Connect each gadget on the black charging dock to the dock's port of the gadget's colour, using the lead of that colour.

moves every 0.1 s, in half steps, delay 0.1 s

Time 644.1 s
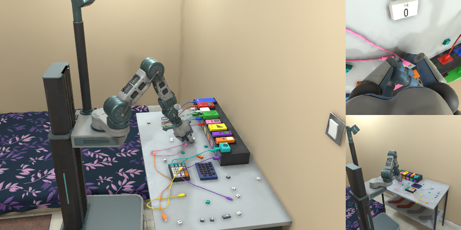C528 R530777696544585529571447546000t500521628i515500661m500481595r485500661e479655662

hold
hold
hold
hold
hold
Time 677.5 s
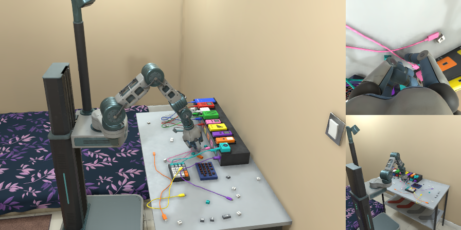C528 R541776673532594513587466536000t500521628i517500657m500481595r484500657e478656650

R509466505505500487500
R511476506509500481500
R511484506510500478500
R510490502509500481500
R507494501505500487500
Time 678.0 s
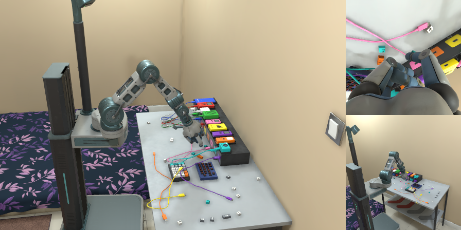C528 R543768675545587519581451534000t500521628i520500657m500481595r480500657e473654648

R505498502503500492500
hold
hold
hold
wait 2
R519512498500512500500
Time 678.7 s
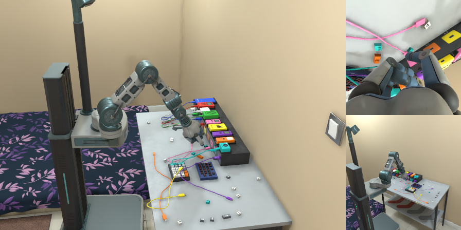C528 R544768675549585520578447533000t500521628i520500657m500481595r480500657e473654648

R540524495500522500500
R545528497501524502500
R539524498500520500500
R529520500498512501500
R521518504
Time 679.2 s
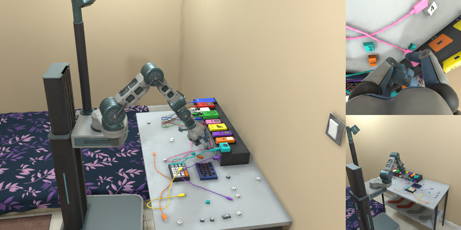C528 R553774674551585512583447519000t500521628i520500657m500481595r480500657e481660653

R514514502
R505510502
R500508500r499500501
R497508499r497500502
R491508495r496500503
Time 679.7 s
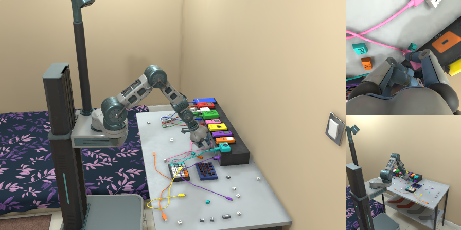C528 R556776675551585511583447519000t500521628i520500657m500481595r481500657e483662654

R482508490r495500503
R475506487r495500503e485498491
R472506486i503500502r495500501e480498489
R472504486500500500500r499500499e486496493
R473502488i502500501r501500498e489492494
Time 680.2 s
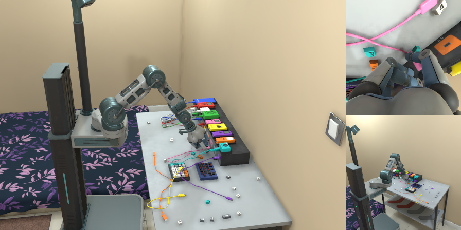C528 R551777672551585511583447519000t500521628i520500658m500481595r477500659e480661652

R476500491i499500500r503500499e486492493
R476500491i499500499r502500499
hold
hold
hold
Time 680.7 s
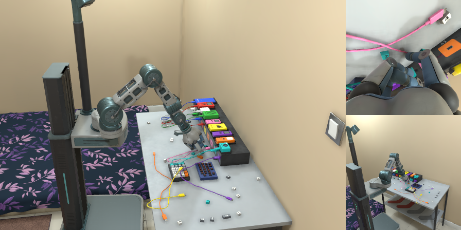C528 R545777670552585511583447519000t500521628i520500658m500481595r480500658e477660651

hold
R500482500
R499464503
R497460508500494500500
R499466512500488500500
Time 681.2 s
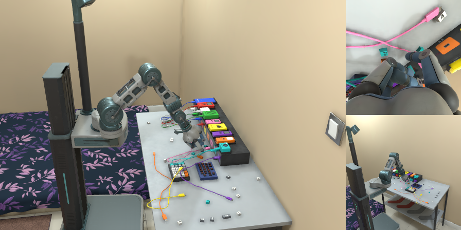C528 R545772671552585512583447519000t500521628i520500657m500481595r480500657e474656650

R498478514500484500500
R497486517500480500500
R498492514500482500500
R499496512500486500500
hold
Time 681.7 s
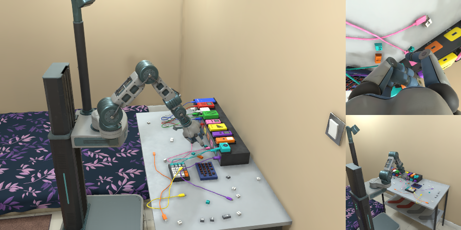C528 R545768675549585519579447531000t500521628i520500657m500481595r480500657e473654648

R501500502
hold
hold
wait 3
R516514506497500508500
R530526513494500516500
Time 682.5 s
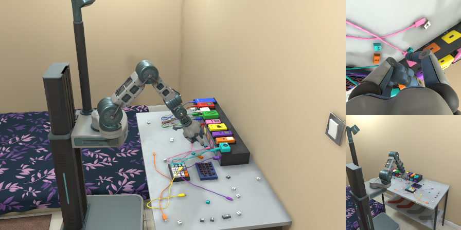C528 R545768675548585520579448533000t500521628i520500657m500481595r480500657e475655649

R531530515494500516500
R519526509496500511500
R510522502
R505520502
R503520501
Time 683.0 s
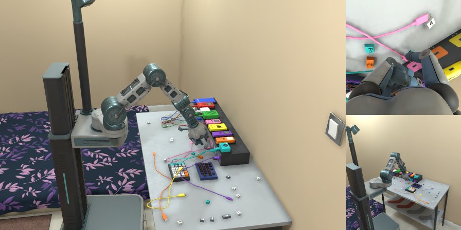C528 R550775677540590517583457535000t500521628i520500657m500481595r480500657e483660652

R503518501
hold
hold
hold
Ri492500500r508500500
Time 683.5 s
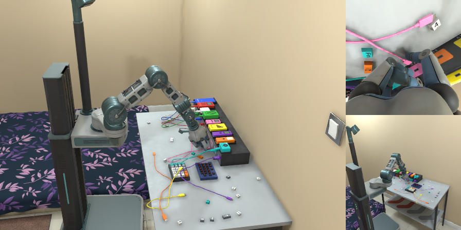C528 R551778678540590517583457535000t500521628i520500657m500481595r480500657e484662652

hold
Ri492500500r508500500
R500502500i492500499r509500500
Rr507500499
Ri493500498r508500498
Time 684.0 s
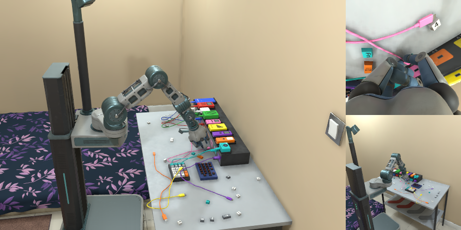C528 R551778678540590517583456535000t500521628i510500657m500481595r491500657e484662652

Ri497500499r507500496
Ri498500499r507500495
Rr503500496
Ri500500499r500500498
R500500500r497500501
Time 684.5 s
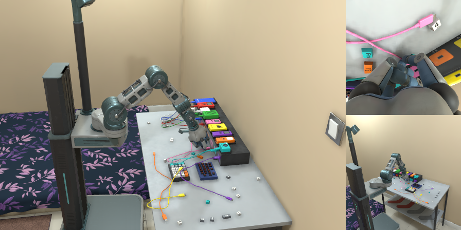C528 R551778678540590517583456535000t500521628i509500657m500481595r495500654e484662652

Ri499500499
R497500499r498500502
R489500496
R481500491
R475500489
R474500490
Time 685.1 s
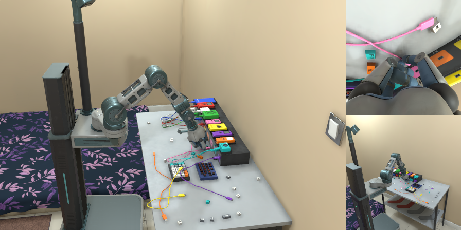C528 R548778676540590517583457535000t500521628i509500656m500481595r492500656e482660652

R474500490
R475500489
R477500488
R478500490
R487500495
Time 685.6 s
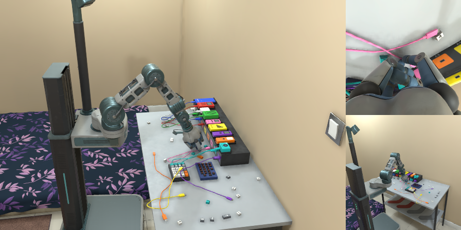C528 R541778674540590517583456535000t500521628i509500656m500481595r492500656e479658650

hold
hold
hold
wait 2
R497480499e481490493
R490460493
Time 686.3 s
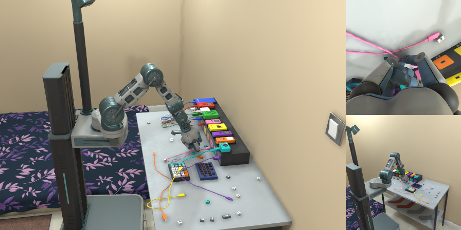C528 R540778673540590517583457535000t500521628i509500656m500481595r492500656e477657649

R468462482
R447478469501500497500
R432490461
R423492456
R420494455502500499500
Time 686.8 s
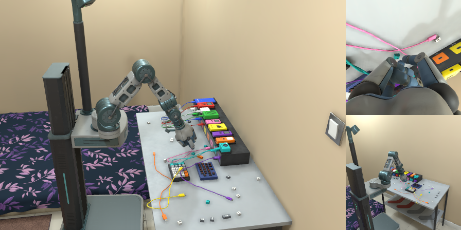C528 R528771666541589517582455534000t500521628i509500656m500481595r492500656e465650643

R421494457
R426494457501500497500
R433498462e452488476
R449508470e460500481
R466516478499500503500e482508489
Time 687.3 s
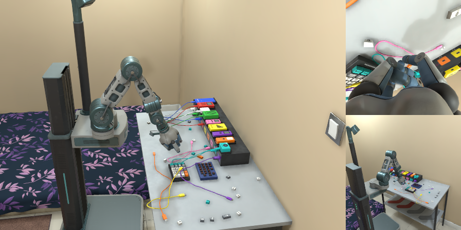C528 R509770655543588518582453534000t500521628i509500656m500481595r492500656e452646636

R478524486498500505500e500512496
R487526491498500505500
R491524495
R497520497
R497516499
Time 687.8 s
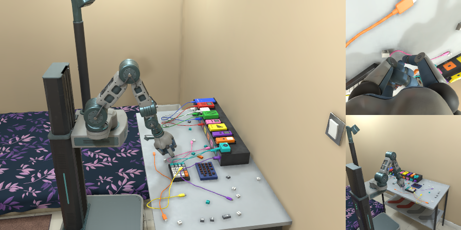C528 R504775652541590517583456534000t500521628i509500656m500481595r492500656e454649636

R496514500
R488508497
R480502494e485502496
R473500493e476498495
R472500495e477498497
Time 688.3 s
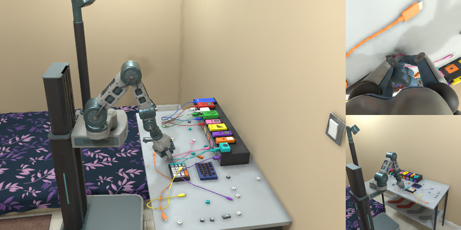C528 R501778651541590517583456534000t500521628i509500656m500481595r492500656e453651635

R473500499e480500500
R474500501e478498501
R473500499e480500500
R478500499e480498500
R487500499e491502500
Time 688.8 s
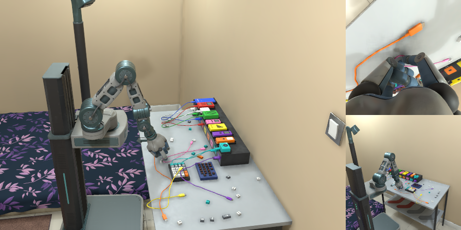C528 R494778651541590517583456534000t500521628i509500656m500481595r492500657e448650635

Re496502500
hold
hold
R505494502
R511486504
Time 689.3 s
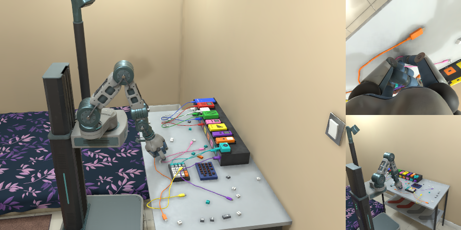C528 R493778651541590517583456534000t500521628i509500656m500481595r492500657e447650636

R511478504
R511472504
R511468504
R509470505
R505482502
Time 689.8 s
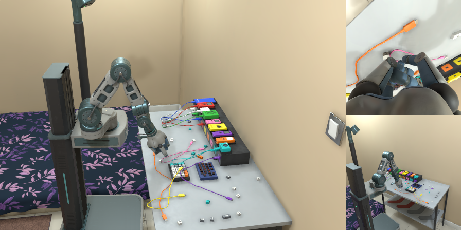C528 R496771652541590517583456534000t500521628i509500656m500481595r492500657e442645635

R503494501
hold
hold
R518492510
R537484518
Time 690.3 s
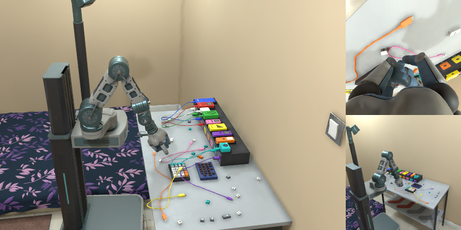C528 R496770652541590517583456534000t500521628i509500656m500481595r492500657e442645636

R557480529501500497500
R571482536502500495500
R580490541502502495500
R585498543502502495500
R585500543502500495500
